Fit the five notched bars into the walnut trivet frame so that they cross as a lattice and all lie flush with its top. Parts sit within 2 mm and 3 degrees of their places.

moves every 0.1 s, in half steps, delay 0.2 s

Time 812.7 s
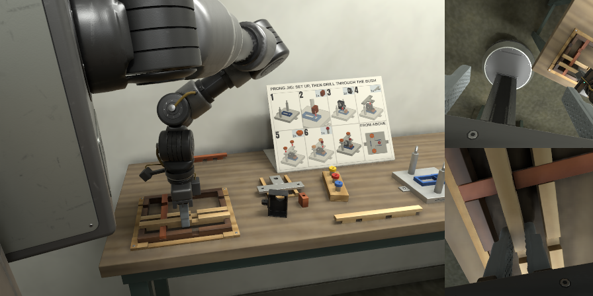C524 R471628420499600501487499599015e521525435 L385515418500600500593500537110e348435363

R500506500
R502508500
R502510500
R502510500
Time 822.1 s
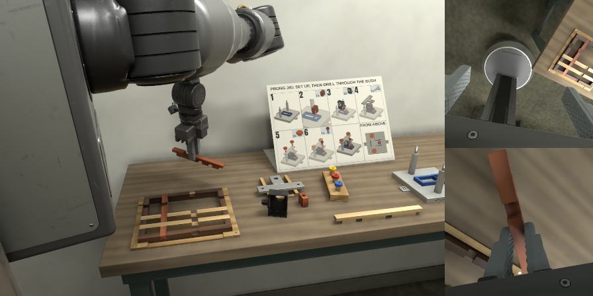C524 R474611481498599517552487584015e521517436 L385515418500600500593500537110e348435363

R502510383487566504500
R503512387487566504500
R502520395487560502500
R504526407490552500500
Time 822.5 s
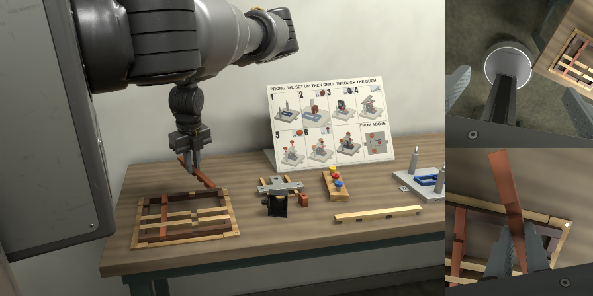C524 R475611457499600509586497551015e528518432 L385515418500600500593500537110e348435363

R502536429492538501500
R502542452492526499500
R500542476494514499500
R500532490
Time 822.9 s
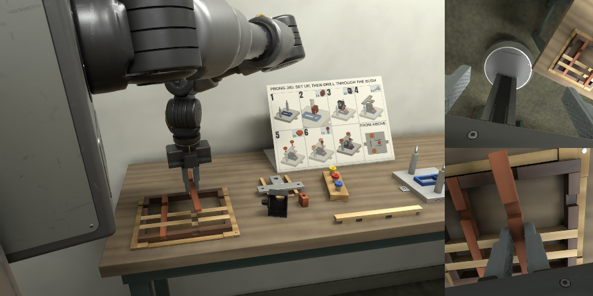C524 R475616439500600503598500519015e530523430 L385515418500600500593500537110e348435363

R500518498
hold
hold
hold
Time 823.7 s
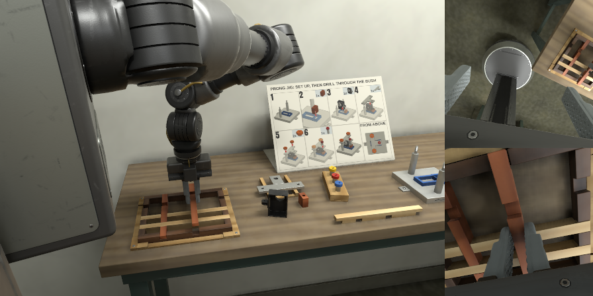C524 R475623436500600500599500513015e529527430 L385515418500600500593500537110e348435363

R500508502500500502500
R498510500
R500508500
R500510500
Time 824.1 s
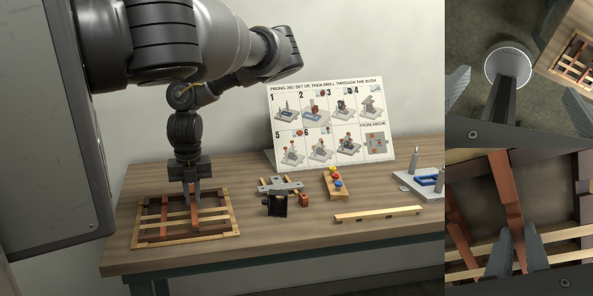C524 R475624436500600500599500513015e529527430 L385515418500600500593500537110e348435363

R500510502
R500510502
R500506502
R500504500
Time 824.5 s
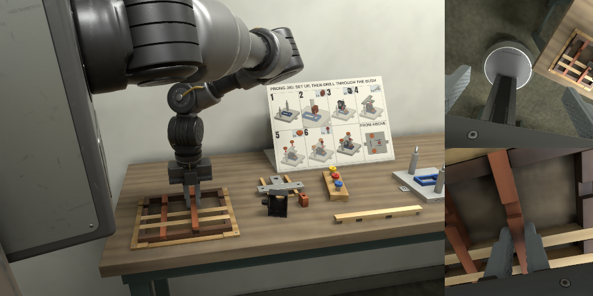C524 R475626437499600500599501513015e529528430 L385515418500600500593500537110e348435363

R501502496
hold
R499502496
R498504498
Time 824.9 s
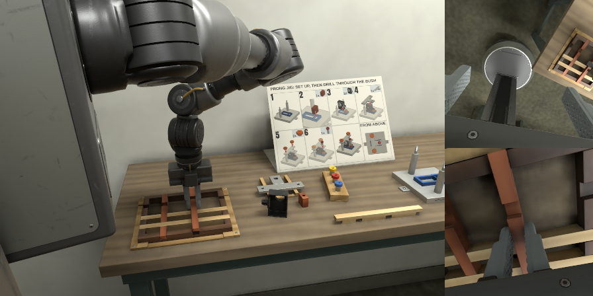C524 R475627436499600500599501513015e529529430 L385515418500600500593500537110e348435363

R500508500
R500510502
R500512502
R500508500
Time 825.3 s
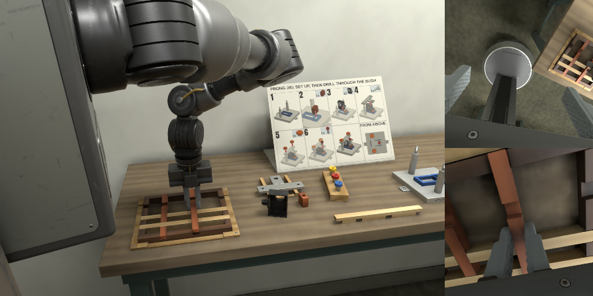C524 R475628436499600500599501513015e529529430 L385515418500600500593500537110e348435363

hold
R500502500
R500500500
hold
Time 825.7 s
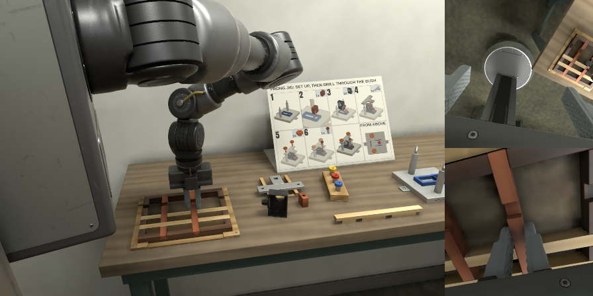C524 R475629436499600500599501513015e528530430 L385515418500600500593500537110e348435363

R500500500500500500519
hold
hold
hold
hold
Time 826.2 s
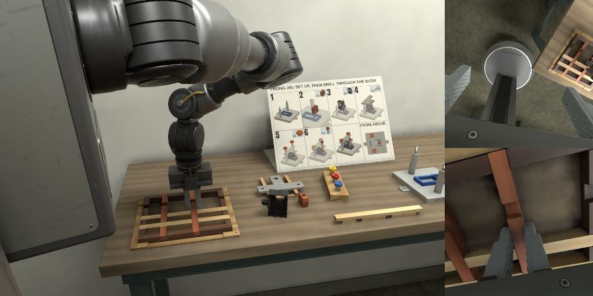C524 R475629436499600500599501513019e528530430 L385515418500600500593500537110e348435363

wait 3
R500474500
R504448499500502500500e510468502
R523424496500510500500e530448493
R548422492500520500500
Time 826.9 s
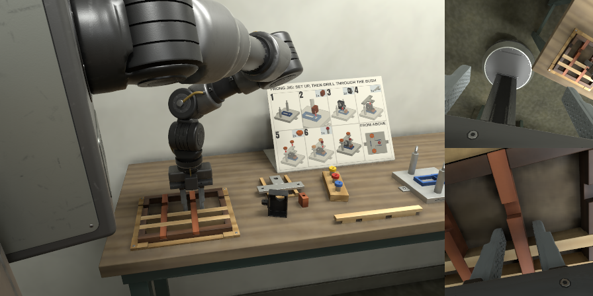C524 R475628436499600500599501513034e529530430 L385515418500600500593500537110e348435363

R575438488498530500500
R592456485498538500500
R600470485498542500500
R602472487500542498500
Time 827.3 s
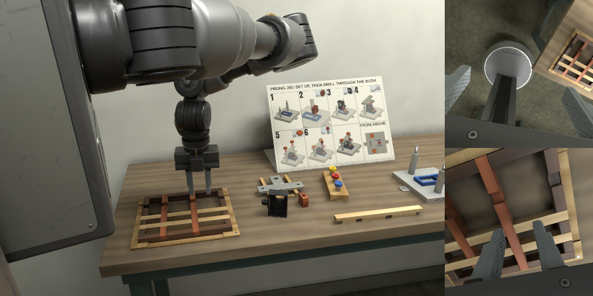C524 R483615435499600500600501502034e538521425 L385515418500600500593500537110e348435363

R600474485500542498500
R598474484500542500500
R598474484500542500500
R600478487500540500500
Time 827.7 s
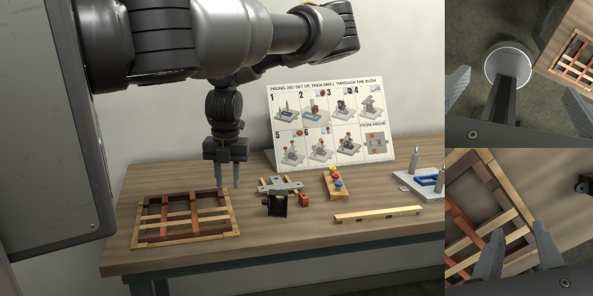C524 R502609432500600500597500475034e553516411 L385515418500600500593500537110e348435363

R602486487500542500500
R600494487500542500500
R600498487500542498500
R598498486500540498500
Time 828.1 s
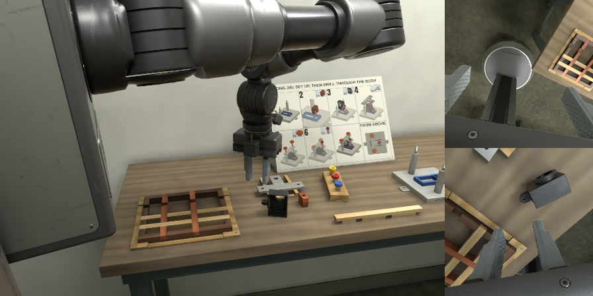C524 R521605430499600500586501449034e564512395 L385515418500600500593500537110e348435363

R598498486500540500500
R600500485500542500500e523492439
R600502485500542500500e519496446
R600502485500542500500e510498451
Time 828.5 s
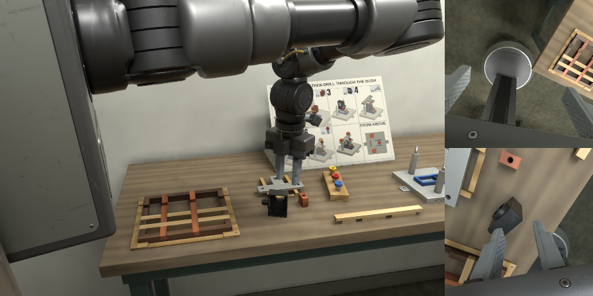C524 R540605427499600500569501427034e570509381 L385515418500600500593500537110e348435363

R600502485500542500500e511494457
R598504484500542498500e506498466
R597504488500540498500
R591504489500538498500
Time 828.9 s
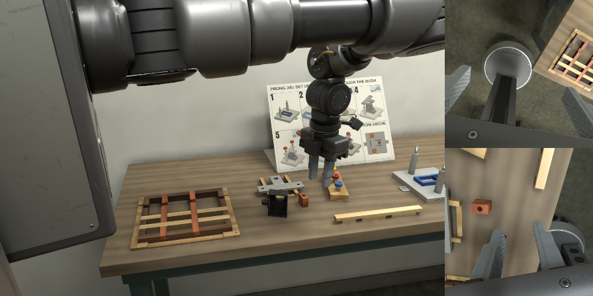C524 R557605424499600500549501413034e573508372 L385515418500600500593500537110e348435363

R581508487500534500500
R567510489500528500500
R550512492500520498500
R536512494500514498500
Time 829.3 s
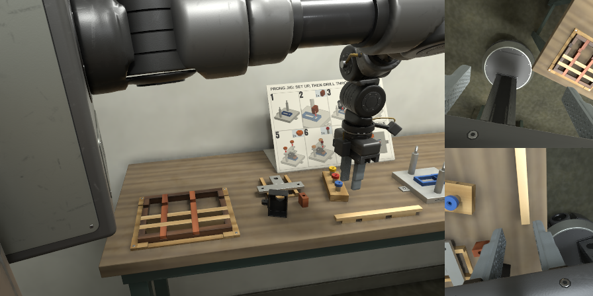C524 R577606421499600500522500402034e573507368 L385515418500600500593500537110e348435363

R519508497500508498500
hold
hold
R498498500500500500500
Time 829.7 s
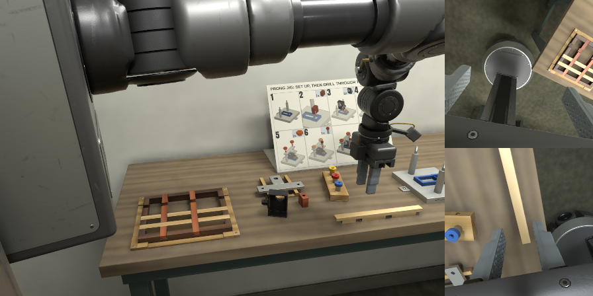C524 R584608420500600500511500401034e573507369 L385515418500600500593500537110e348435363

hold
R506510501
R518532503
R532556503
R541576507
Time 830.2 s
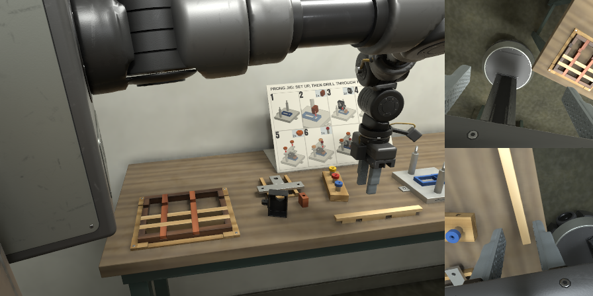C524 R585609420500600500511500401034e573507369 L385515418500600500593500537110e348435363

R546578506
R540570505
R528556503
R514542500
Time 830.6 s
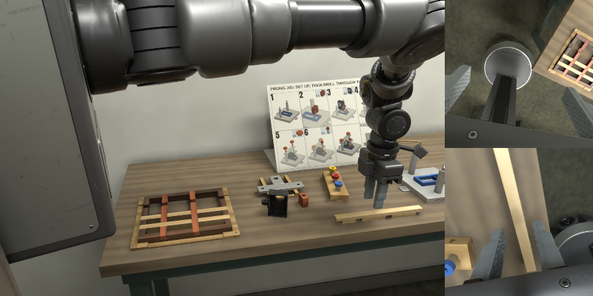C524 R592622421499600500511500401034e571511379 L385515418500600500593500537110e348435363

R504526499
hold
R500502500500500500500
hold
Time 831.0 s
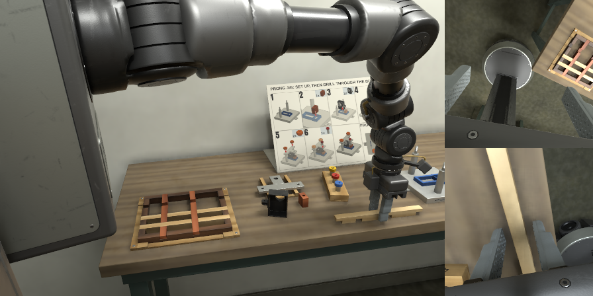C524 R596631422500600500511500401034e568514387 L385515418500600500593500537110e348435363

hold
R498500498500500500466
hold
hold
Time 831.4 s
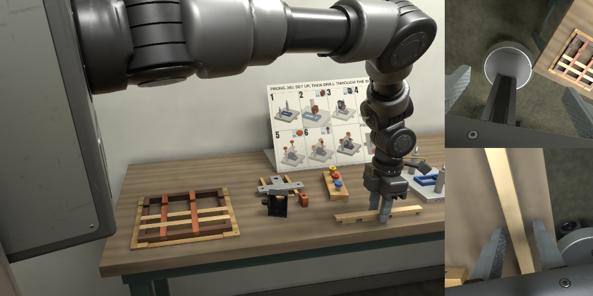C524 R596631422499600500511500401034e568515387 L385515418500600500593500537110e348435363

R500498500
hold
hold
hold
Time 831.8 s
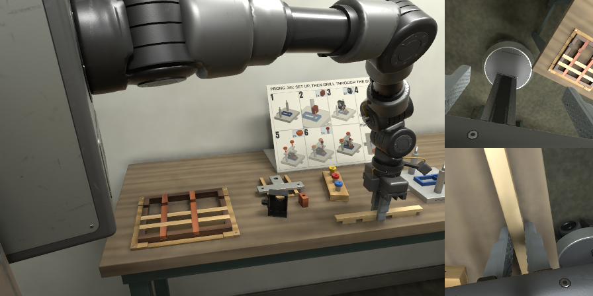C524 R596631421499600500511500401015e568515387 L385515418500600500593500537110e348435363

hold
R500476500
R496448501e516472466
R477422502e521460449
R455412504
R427412510
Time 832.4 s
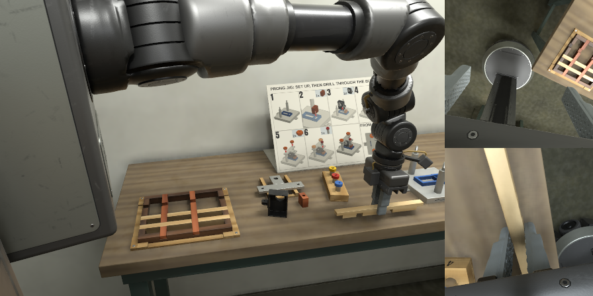C524 R595625422500600500511500401015e569513384 L385515418500600500593500537110e348435363

R410420515
R398438517
R391456518
R385476519
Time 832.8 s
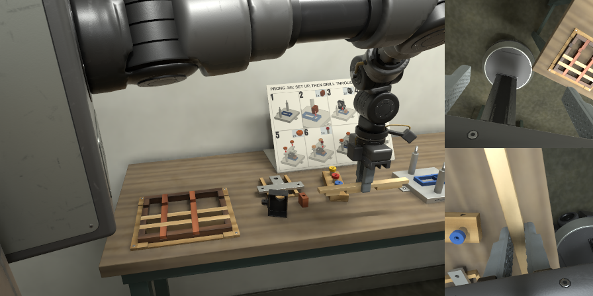C524 R582609424500600501511501401015e572506374 L385515418500600500593500537110e348435363

R381492518
R379500520
R377500520
R377500520
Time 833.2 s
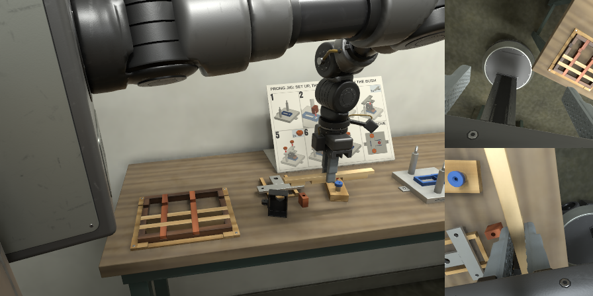C524 R563605427500600500511500401015e572505375 L385515418500600500593500537110e348435363

R379500518500498500500
R379500518
R379500518
R379500518
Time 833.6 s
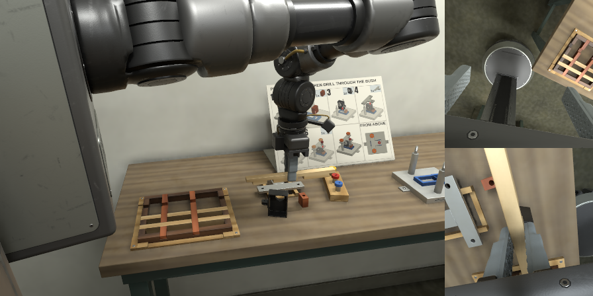C524 R537605431500600500512500401015e569508385 L385515418500600500593500537110e348435363

R379500520e451522587
R379498520e442520590
R379498520e431514594
R381506518e424522591
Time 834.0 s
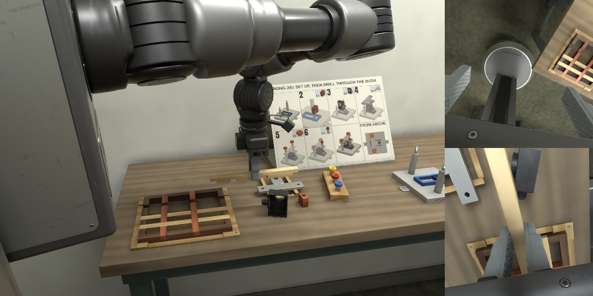C524 R514605435500600500512500401015e561513400 L385515418500600500593500537110e348435363

R381514518e416518589
R387530517500498502500e406510586
R391544518
R400550517
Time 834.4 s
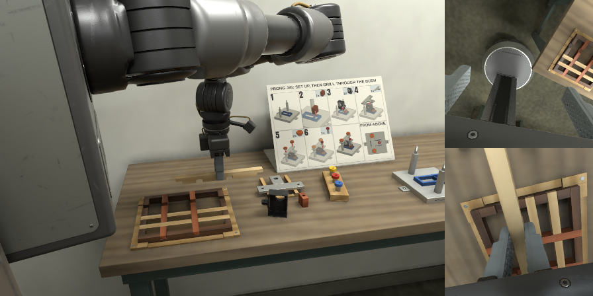C524 R494606438500600500512500401015e547517418 L385515418500600500593500537110e348435363

R407552513
R427552512
R450552506
R477544502
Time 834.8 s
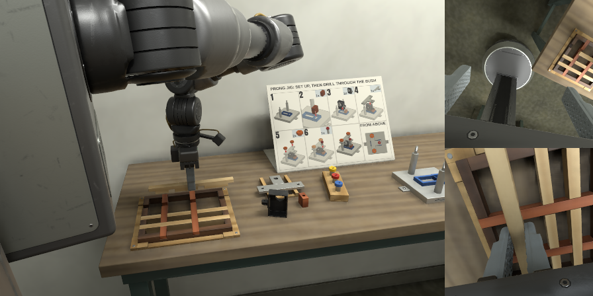C524 R473616442499600500513500401015e529521431 L385515418500600500593500537110e348435363

R490534500
R498520500
hold
hold
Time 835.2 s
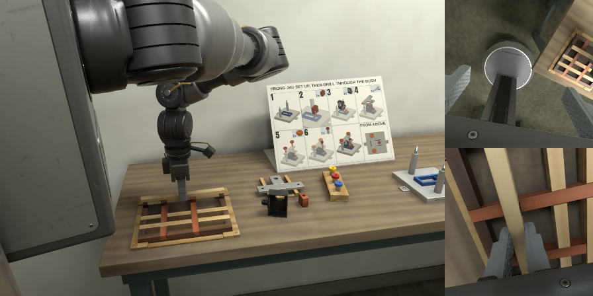C524 R468624443499600500513500401015e522528434 L385515418500600500593500537110e348435363

hold
hold
R502504500500500498500
R502508500
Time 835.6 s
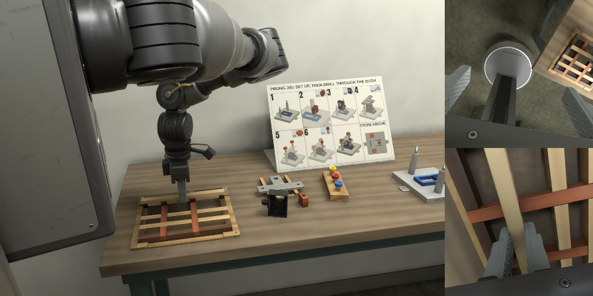C524 R468625443499600500513500401015e522528434 L385515418500600500593500537110e348435363

R500512500
R500512502
R500512500
R502510500
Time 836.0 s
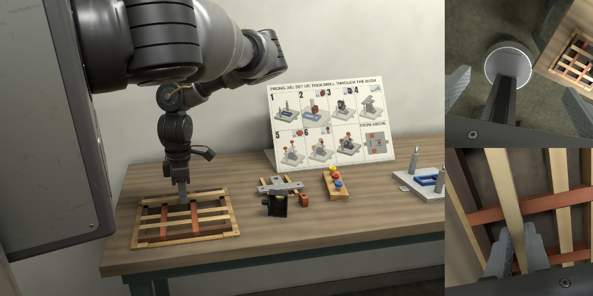C524 R468626443500600500513500401015e521529434 L385515418500600500593500537110e348435363

R502508500
R500506498
R496504497
R494504497
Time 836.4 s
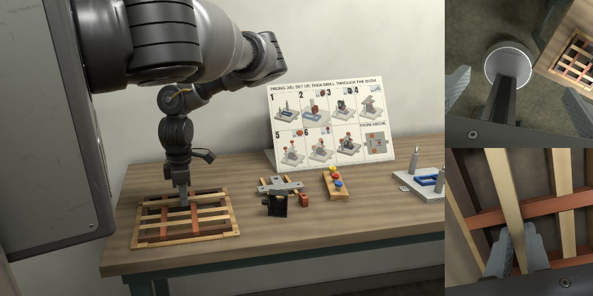C524 R468628443500600500513500401015e521530434 L385515418500600500593500537110e348435363

hold
R498502500
R500504500
R502508500
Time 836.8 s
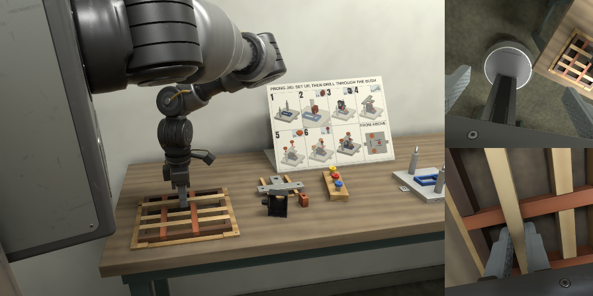C524 R468629443500600500513500401015e520531434 L385515418500600500593500537110e348435363

R502510500e498500502
R500510500
hold
hold
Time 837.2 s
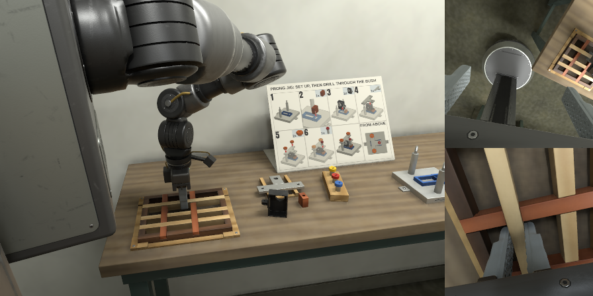C524 R468630443500600500513500401015e520531434 L385515418500600500593500537110e348435363

hold
hold
R502502500500500500519
hold
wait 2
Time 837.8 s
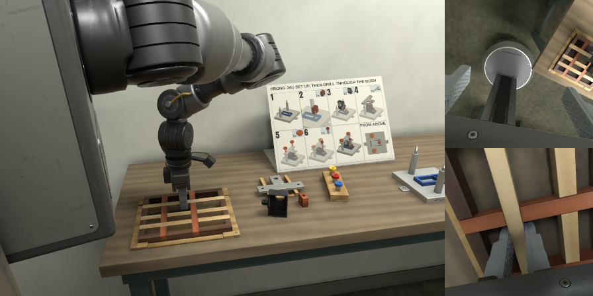C524 R468631443499600500513500401015e520531434 L385515418500600500593500537110e348435363

hold
hold
R498478500
R500454500
R510426502
